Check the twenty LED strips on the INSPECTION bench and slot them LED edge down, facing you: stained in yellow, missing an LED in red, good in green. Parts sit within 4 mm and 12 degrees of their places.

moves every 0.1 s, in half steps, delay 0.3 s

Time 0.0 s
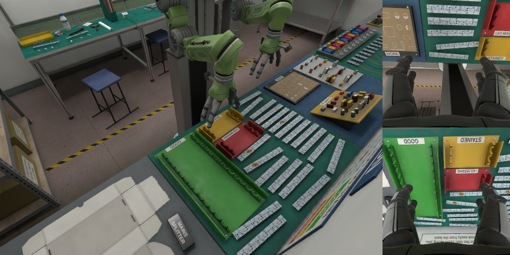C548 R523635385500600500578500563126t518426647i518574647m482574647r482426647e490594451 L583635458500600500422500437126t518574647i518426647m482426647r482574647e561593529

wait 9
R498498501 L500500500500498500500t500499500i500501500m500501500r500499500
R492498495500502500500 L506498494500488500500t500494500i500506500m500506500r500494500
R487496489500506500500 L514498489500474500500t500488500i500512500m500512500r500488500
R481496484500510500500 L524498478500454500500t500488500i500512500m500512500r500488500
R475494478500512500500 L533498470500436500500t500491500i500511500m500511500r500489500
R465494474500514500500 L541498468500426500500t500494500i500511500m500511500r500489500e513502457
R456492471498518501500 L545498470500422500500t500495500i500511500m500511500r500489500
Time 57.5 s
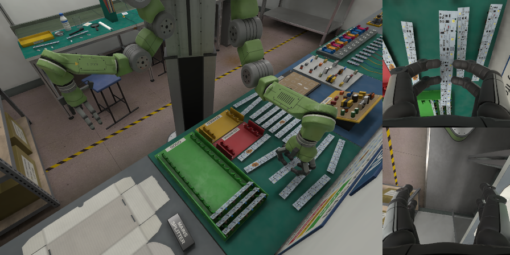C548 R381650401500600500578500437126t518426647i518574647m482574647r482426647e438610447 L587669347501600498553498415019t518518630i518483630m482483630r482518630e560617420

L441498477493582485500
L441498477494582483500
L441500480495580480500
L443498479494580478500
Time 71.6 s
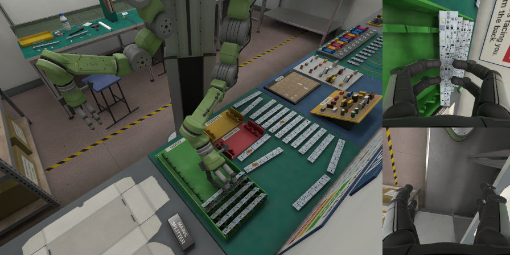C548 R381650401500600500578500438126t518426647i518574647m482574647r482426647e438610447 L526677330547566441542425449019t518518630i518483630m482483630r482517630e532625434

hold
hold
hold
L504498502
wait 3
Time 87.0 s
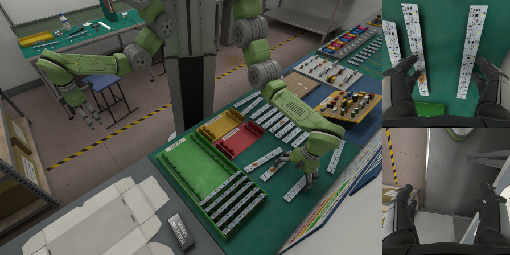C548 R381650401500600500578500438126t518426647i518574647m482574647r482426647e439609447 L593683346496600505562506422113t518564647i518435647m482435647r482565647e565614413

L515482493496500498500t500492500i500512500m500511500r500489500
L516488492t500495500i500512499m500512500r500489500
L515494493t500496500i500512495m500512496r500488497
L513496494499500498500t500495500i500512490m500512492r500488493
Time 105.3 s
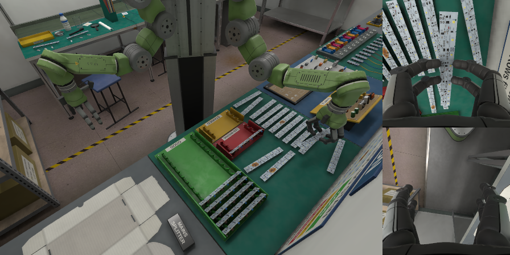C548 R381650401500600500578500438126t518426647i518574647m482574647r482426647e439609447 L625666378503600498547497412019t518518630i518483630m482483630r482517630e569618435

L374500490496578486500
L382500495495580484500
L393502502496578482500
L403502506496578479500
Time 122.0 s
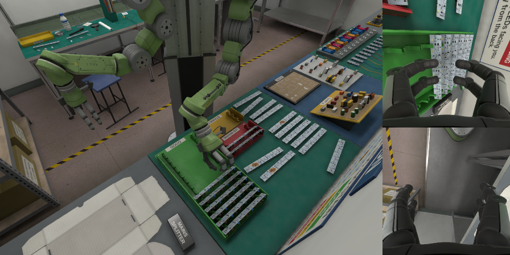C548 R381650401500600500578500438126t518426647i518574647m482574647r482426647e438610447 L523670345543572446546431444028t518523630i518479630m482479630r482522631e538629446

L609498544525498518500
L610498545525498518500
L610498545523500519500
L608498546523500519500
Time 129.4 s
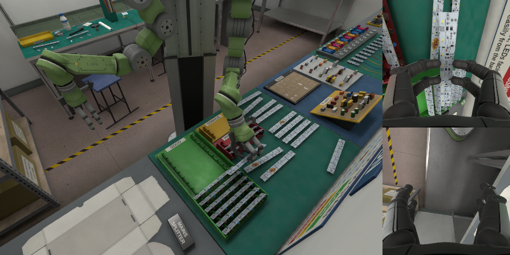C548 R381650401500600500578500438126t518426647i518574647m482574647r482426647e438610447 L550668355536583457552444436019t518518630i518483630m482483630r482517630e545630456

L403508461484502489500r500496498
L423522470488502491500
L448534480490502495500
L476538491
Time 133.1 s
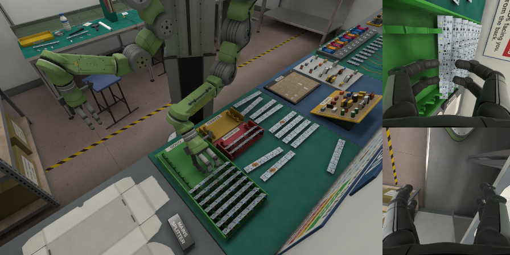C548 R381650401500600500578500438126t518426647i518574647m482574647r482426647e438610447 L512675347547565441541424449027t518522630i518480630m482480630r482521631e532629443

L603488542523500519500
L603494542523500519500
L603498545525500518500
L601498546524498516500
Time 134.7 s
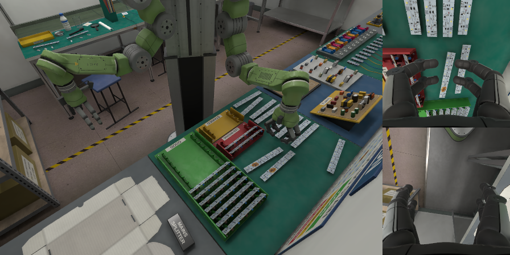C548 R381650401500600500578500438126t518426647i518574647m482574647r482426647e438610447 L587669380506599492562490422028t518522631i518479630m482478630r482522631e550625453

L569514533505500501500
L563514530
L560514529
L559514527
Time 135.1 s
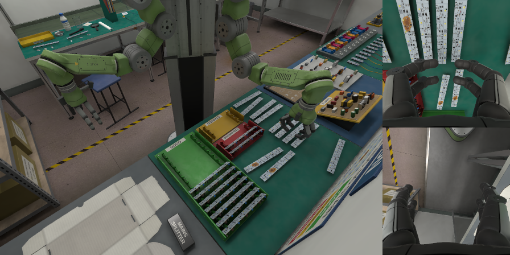C548 R381650401500600500578500438126t518426647i518574647m482574647r482426647e438610447 L606671389500600499562499422028t518522631i518479630m482478630r482522631e556623448

L556514527
L556514527
L553514526
L542510523
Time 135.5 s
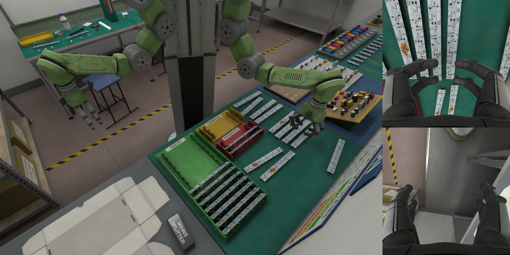C548 R381650401500600500578500438126t518426647i518574647m482574647r482426647e438610447 L617674394500600500562500422028t518522631i518479630m482478630r482522631e561623446

L531506516
L517502508
hold
hold
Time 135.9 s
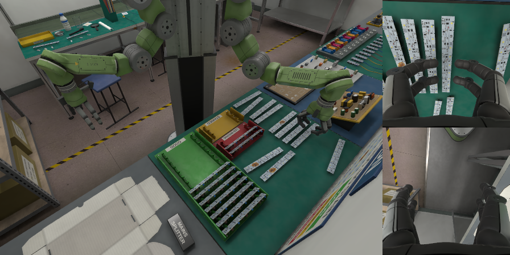C548 R381650401500600500578500438126t518426647i518574647m482574647r482426647e438610447 L628677399500600500562500422028t518522631i518479630m482478630r482522631e567622445

hold
hold
hold
hold
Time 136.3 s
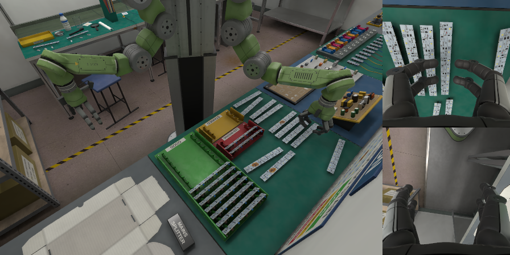C548 R381650401500600500578500438126t518426647i518574647m482574647r482426647e438610447 L630678399500600500562500422028t518522631i518479630m482478630r482522631e568622445

L496510500
L493522500
L491534501501500502500
L493538500
L496536500
L497526499
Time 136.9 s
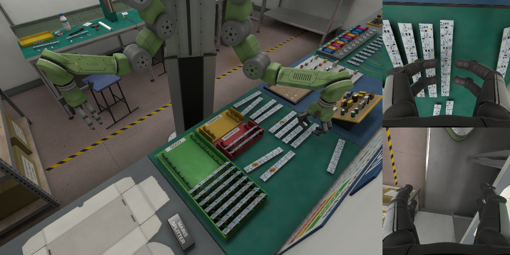C548 R381650401500600500578500438126t518426647i518574647m482574647r482426647e438610447 L629680399500600500562500422028t518522631i518479630m482478630r482522631e567623445

L498514501
hold
Li500499501m500500501
hold
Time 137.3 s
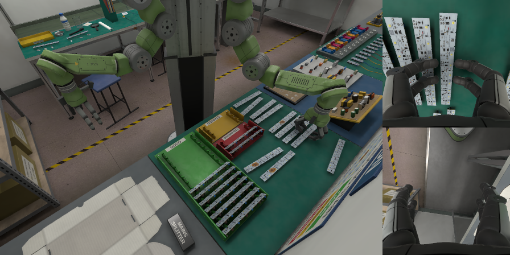C548 R381650401500600500578500438126t518426647i518574647m482574647r482426647e438610447 L628687399500600501562501422028t518522631i518479630m482478630r482522631e567624445

hold
hold
Lm500499501
hold
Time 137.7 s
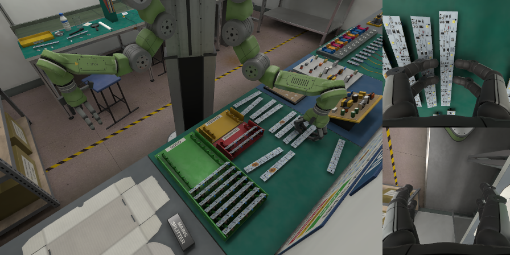C548 R381650401500600500578500438126t518426647i518574647m482574647r482426647e438610447 L628688399500600500562501422028t518522631i518478630m482478630r482522631e567624445

hold
Lt500495500i500505500m500505500r500495500
L502502503497500499500
Li500505500m500505500r500495500
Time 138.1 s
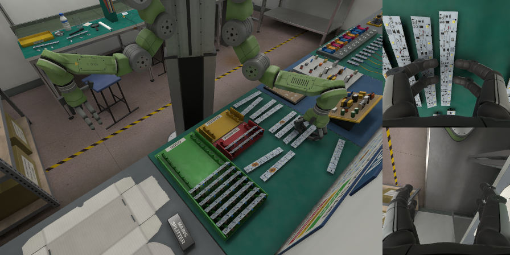C548 R381650401500600500578500438126t518426647i518574647m482574647r482426647e438610447 L628688399500600501562501422028t518522631i518478631m482478631r482522631e567624445

Lt500502500i500501500m500502500
Lt500500499i500503499m500503499r500497498
Lt500498498i500505497m500505497r500494497
hold
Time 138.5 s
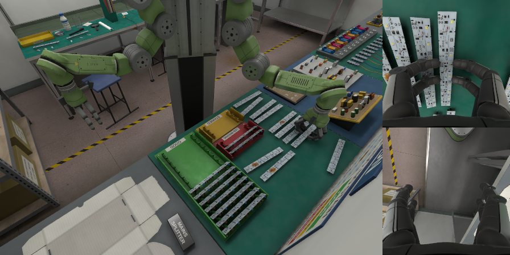C548 R381650401500600500578500438126t518426647i518574647m482574647r482426647e438610447 L628688399500600500562500422021t518518631i518482631m482482631r482518631e567624445

L498498501i500504498
L498486501r500495498
L498472501
L501444502
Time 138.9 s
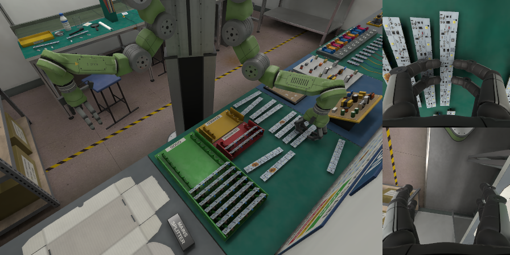C548 R381650401500600500578500438126t518426647i518574647m482574647r482426647e438610447 L628688399500600499562500422020t518518630i518483630m482483630r482517630e567624445

L497422499500502500500m500504499
L476412487499512498500
L450418472498526497500
L418442454497540495500
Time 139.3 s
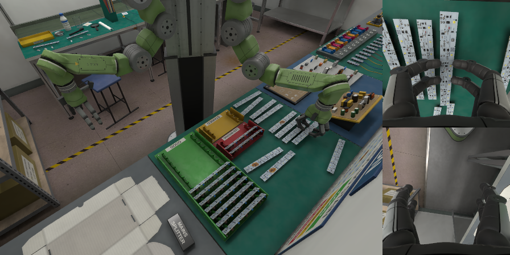C548 R381650401500600500578500438126t518426647i518574647m482574647r482426647e438610447 L628682399500600499562500422019t518518630i518483630m482483630r482517630e566623445

L396468442494552494500
L386488436493560493500
L383494436494562490500
L381498439494564490500
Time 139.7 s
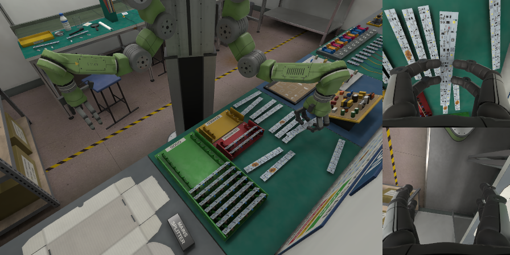C548 R381650401500600500578500438126t518426647i518574647m482574647r482426647e438610447 L616666392503600497545496411019t518518630i518483630m482483630r482517630e562621446

L378500443494568487500
L379500452494574483500
L379500459495578480500
L386500471494578478500
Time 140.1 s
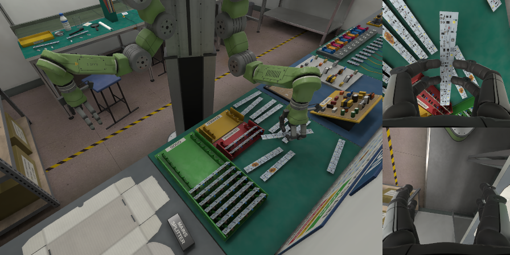C548 R381650401500600500578500438126t518426647i518574647m482574647r482426647e438610447 L595665380508599492507491401019t518518630i518483630m482483630r482517630e552622450

L394500480494578475500
L406500492498578473500
L417500502500576469500
L429502511500574465500
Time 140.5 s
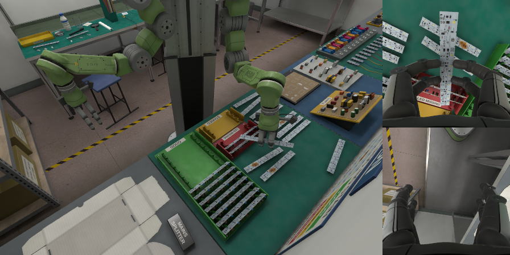C548 R381650401500600500578500438126t518426647i518574647m482574647r482426647e438610447 L569665371517597481448492415019t518518630i518483630m482483630r482517630e547623456

L439502519501574464500
L448500527503572463500
L459500532504570460500
L471502537506568456500
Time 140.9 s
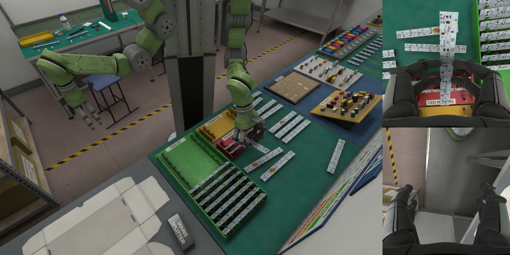C548 R381650401500600500578500438126t518426647i518574647m482574647r482426647e438610447 L554665371525592471415507448019t518518630i518483630m482483630r482517630e546624464

L480502540507566454500
L490502546509564450500
L500502549511562449500
L506504552512558446500
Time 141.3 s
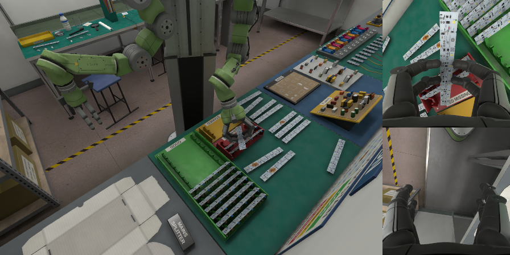C548 R381650401500600500578500438126t518426647i518574647m482574647r482426647e438610447 L544665377535584458408539501019t518518630i518483630m482483630r482517630e551622474

L510514550513554448500
L508536540512540458500
L507554526508526471500
L503552512503512486500
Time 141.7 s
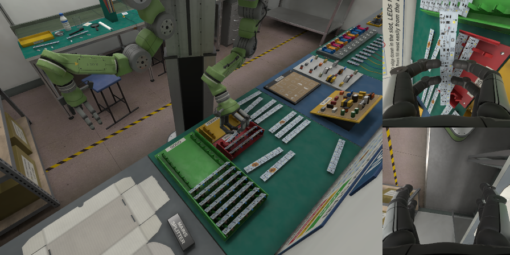C548 R381650401500600500578500438126t518426647i518574647m482574647r482426647e438610447 L544665387543572446438567540019t518518630i518483630m482483630r482517630e561619483

L500540504
L500520500
hold
hold
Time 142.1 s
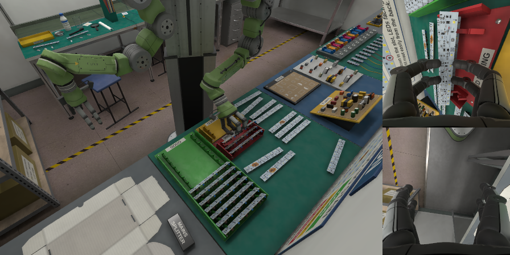C548 R381650401500600500578500438126t518426647i518574647m482574647r482426647e438610447 L546674392547567442459575552019t518518630i518483630m482483630r482517630e568618484

hold
hold
L498506504502498503500
L495512508504498507500
L493516511503498505500
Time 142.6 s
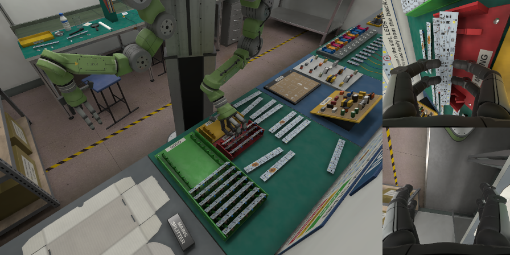C548 R381650401500600500578500438126t518426647i518574647m482574647r482426647e438610447 L546676392546567442458574552019t518518630i518483630m482483630r482517630e567619484

L493514511
L493514511
L494512509
L495508508
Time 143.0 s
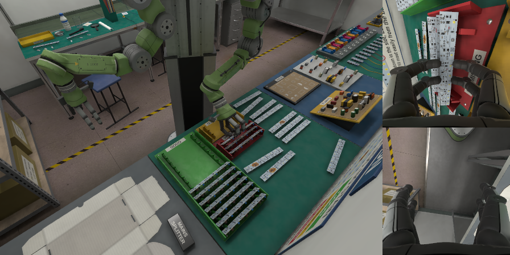C548 R381650401500600500578500438126t518426647i518574647m482574647r482426647e438610447 L545678393545569444456572553019t518518630i518483630m482483630r482517630e567619484

Li500503499m500503499r500495497
Lm500504499
hold
Li500504498
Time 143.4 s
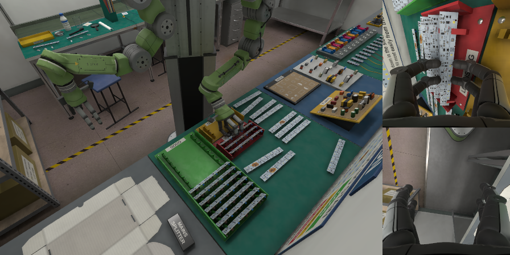C548 R381650401500600500578500438126t518426647i518574647m482574647r482426647e438610447 L543681395545569444456572553019t518518630i518483630m482483630r482516630e568619482

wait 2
L499502503i500502499m500502499r500498499
Lt500499500i500501500m500501500r500501500
Lt500501500i500499500m500499500
L498500504t500503500i500498500m500498500r500503500
L494492509t500504500i500497500m500498500r500503500
L490478511i500497500m500497500r500504500
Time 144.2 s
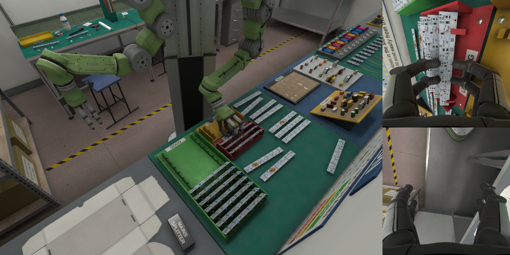C548 R381650401500600500578500438126t518426647i518574647m482574647r482426647e438610447 L543681395545569444456572553019t518517630i518482630m482482630r482516630e568619482

L488454512499498503500t500502500
L491436508497494507500r500503500
L492444486494476525500t500501501
L491464463490456541500
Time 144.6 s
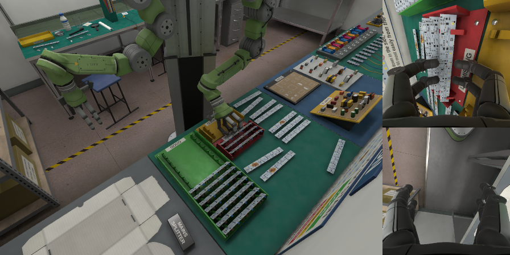C548 R381650401500600500578500438126t518426647i518574647m482574647r482426647e438610447 L542678396545569444455572553026t518521630i518479630m482479631r482520630e569619482

L492480449487444552500
L495490449487440552500
L501496452490438548500
L508500455491438547500
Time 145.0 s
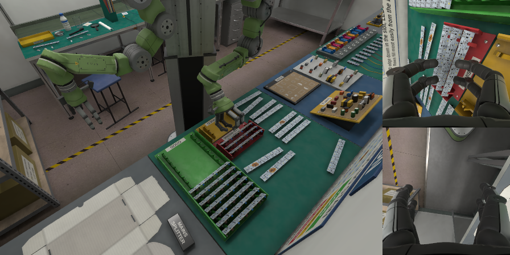C548 R381650401500600500578500438126t518426647i518574647m482574647r482426647e438610447 L540668392541576449431562537028t518522631i518478631m482478631r482522631e566618482

L518498461492436545500
L529498466493434542500
L537498473493432539500
L545500477495430538500
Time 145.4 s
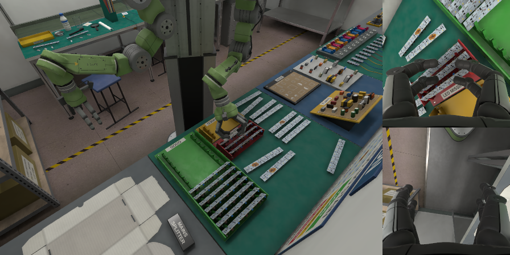C548 R381650401500600500578500438126t518426647i518574647m482574647r482426647e438610447 L540668383532586460406534497028t518522631i518478631m482478631r482522631e555622477

L553498484497430537500
L562496490499428533500
L571498501500428531500
L579498510501426528500
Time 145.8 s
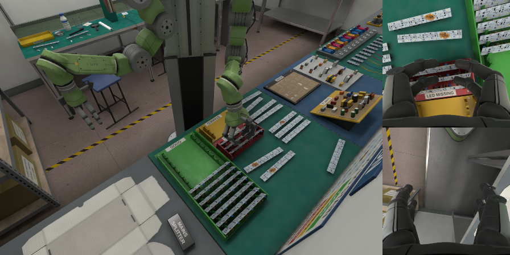C548 R381650401500600500578500438126t518426647i518574647m482574647r482426647e438610447 L547668377523593471414506450028t518522631i518478631m482478631r482522631e548624470

L590498520503426524500
L597498528505426523500
L601500539505424520500
L606500550506424517500
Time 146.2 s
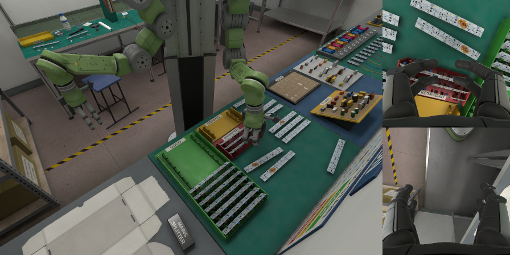C548 R381650401500600500578500438126t518426647i518574647m482574647r482426647e438610447 L562668377514597482451491413028t518522631i518478631m482478631r482522631e546624464

L609498560507428515500
L609498567507430512500
L607502568508436509500
L603508566509442506500
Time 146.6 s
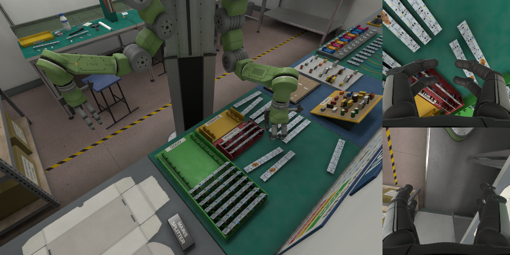C548 R381650401500600500578500438126t518426647i518574647m482574647r482426647e438610447 L583668386506599491504491401028t518522631i518478631m482478631r482522631e546624460

L596516556507452503500
L588522547505462501500
L576530536505474501500
L565534526504484500500
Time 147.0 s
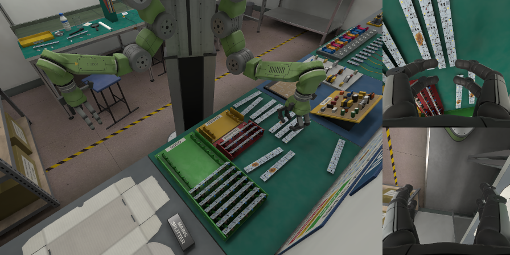C548 R381650401500600500578500438126t518426647i518574647m482574647r482426647e438610447 L603669398501600496543496410028t518522631i518478631m482478631r482522631e551623455

L547532516502492499500
L529524508
L512512504
hold
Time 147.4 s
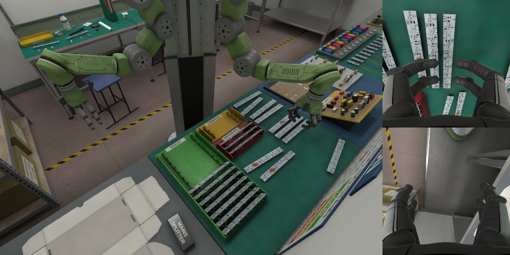C548 R381650401500600500578500438126t518426647i518574647m482574647r482426647e438610447 L620675405500600500562500422028t518522631i518478631m482478631r482522631e558623451

hold
hold
hold
L496510500
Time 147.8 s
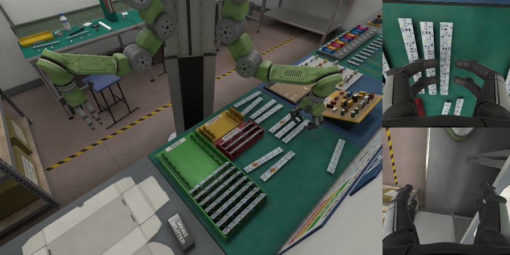C548 R381650401500600500578500438126t518426647i518574647m482574647r482426647e438610447 L623678406500600500563500422028t518522631i518478631m482478631r482522631e560624450

L493522500500502500500
L490534499
L490538499
L493536500
L498526501
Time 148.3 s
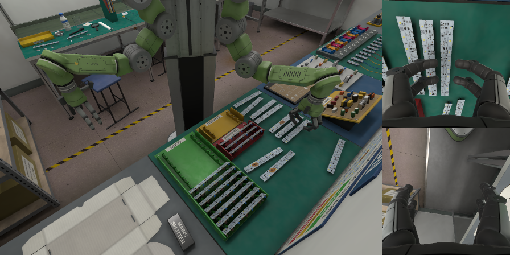C548 R381650401500600500578500438126t518426647i518574647m482574647r482426647e438610447 L622680406500600500562500422028t518522631i518478631m482478631r482522631e560624451

L501514502
hold
hold
hold
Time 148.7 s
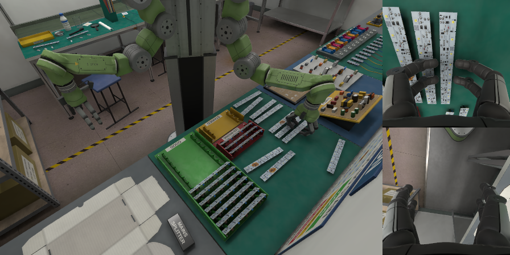C548 R381650401500600500578500438126t518426647i518574647m482574647r482426647e438610447 L621687405500600500562500422028t518522631i518478630m482478630r482522631e559626451

Li500498501
Lm500499502
Li500498502m500498502
hold
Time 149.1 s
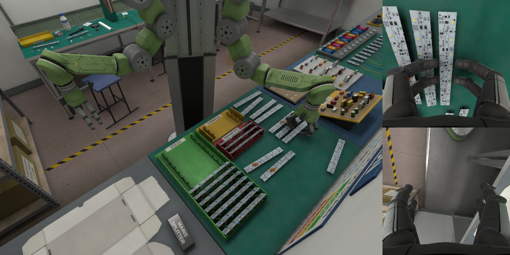C548 R381650401500600500578500438126t518426647i518574647m482574647r482426647e438610447 L621687405500600500562500422027t518522631i518479630m482479630r482522631e559626451

Li500497502
hold
Lt500497500i500501501m500501501r500497500
L499506505t500495500i500504501m500504501r500495500
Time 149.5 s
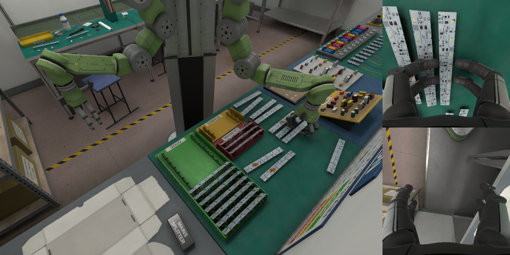C548 R381650401500600500578500438126t518426647i518574647m482574647r482426647e438610447 L621687405500600500562500422027t518522631i518479630m482479630r482522631e559626451

L499506505500502500500t500495500
L499506505t500496500i500504501m500504501r500495500
Lt500497500i500505500m500504500r500495500
Lt500501500i500501500m500501500r500499500
